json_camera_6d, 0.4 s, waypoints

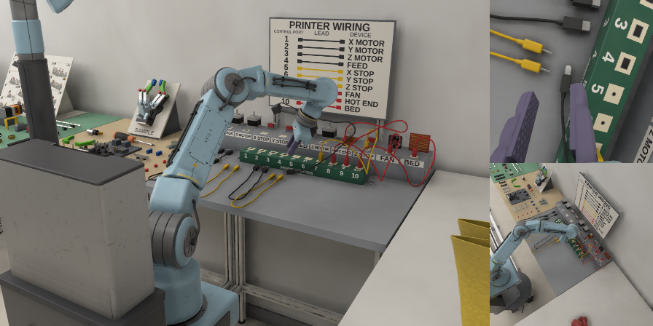R 140 -56 1513, -42 76 50, 1 -55 84, 32. Base. Camera 1419, -1 -94 -34
{"arm": {"position": [0.140, -0.056, 1.513], "rotation": [-0.908, -0.356, -0.223, 0.010, -0.549, 0.836], "gripper": 0.032}, "base": [0.000, 0.000, 0.000]}

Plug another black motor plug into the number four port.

{"arm": {"position": [0.162, -0.053, 1.539], "rotation": [-0.801, -0.596, -0.059, 0.180, -0.334, 0.925], "gripper": 0.032}, "base": [0.000, 0.000, 0.000]}
